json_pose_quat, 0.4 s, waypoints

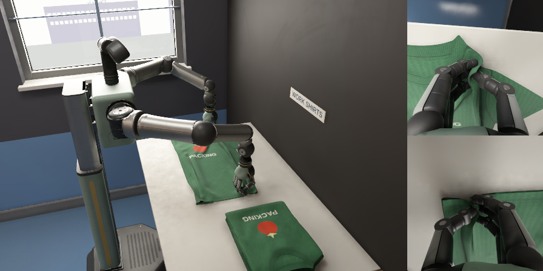R 583 -319 818, 0 -1 -100, -100 0 0, 1, tips 0 -5 141, 23 4 143, 0 14 146, -23 5 144. L 595 282 818, -1 -1 -100, 100 -1 -1, 0, tips 0 4 141, 23 -4 143, 0 -14 146, -23 -5 143. Base. Camera 61 -1543 1874, 23 84 -49, 96 -27 -2
{"right": {"position": [0.583, -0.319, 0.818], "rotation": [0.005, 0.707, -0.707, 0.002], "gripper": 0.001, "thumb": [0.000, -0.005, 0.141], "index": [0.023, 0.004, 0.143], "middle": [0.000, 0.014, 0.146], "ring": [-0.023, 0.005, 0.144]}, "left": {"position": [0.595, 0.282, 0.818], "rotation": [0.001, -0.710, -0.704, 0.005], "gripper": 0.000, "thumb": [0.000, 0.004, 0.141], "index": [0.023, -0.004, 0.143], "middle": [0.000, -0.014, 0.146], "ring": [-0.023, -0.005, 0.143]}, "base": [0.000, 0.000, 0.000]}

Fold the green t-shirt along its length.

{"right": {"position": [0.579, -0.320, 0.823], "rotation": [0.007, 0.707, -0.707, 0.001], "gripper": 0.000, "thumb": [0.000, 0.009, 0.134], "index": [0.023, 0.000, 0.141], "middle": [0.000, 0.000, 0.142], "ring": [-0.023, -0.001, 0.142]}, "left": {"position": [0.592, 0.283, 0.823], "rotation": [0.002, -0.710, -0.704, 0.006], "thumb": [0.000, -0.010, 0.134], "index": [0.023, -0.001, 0.142], "middle": [0.000, 0.000, 0.141], "ring": [-0.023, -0.001, 0.141]}}
